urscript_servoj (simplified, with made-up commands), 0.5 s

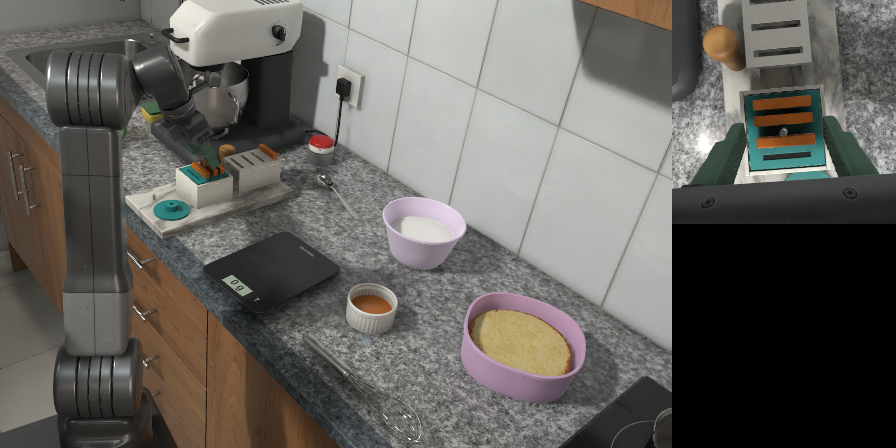R joints -66 22 80 -23 66 65, 399 412 119, 42 5 -91, 14 -99 1, 65. Torso joints 335. Base. Camera -104 -773 808, 49 68 -55, 84 -53 11
servoj([-1.1458, 0.3925, 1.3912, -0.4036, 1.1491, 1.1276])
rq_move(104)
set_torso([0.335])
set_base([0.000, 0.000, 0.0000])

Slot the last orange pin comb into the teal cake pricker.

servoj([-0.9833, 0.5568, 1.1370, -0.3549, 1.1658, 0.9313])
rq_move(88)
set_base([0.000, 0.000, -0.0001])
